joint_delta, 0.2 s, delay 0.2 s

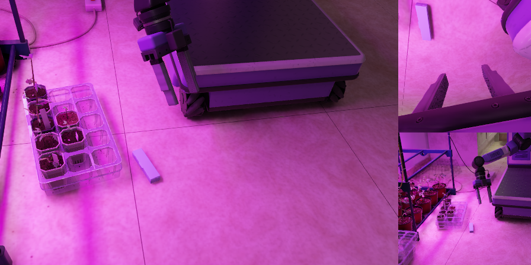R joints -17 -34 64 93 66 -74 83, 453 -278 186, 49 28 -82, -61 79 -9, 64. Torso joints 7. Camera 1093 -454 734, -67 24 -71, 24 97 10

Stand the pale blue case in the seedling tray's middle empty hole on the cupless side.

R323555660307434579580500
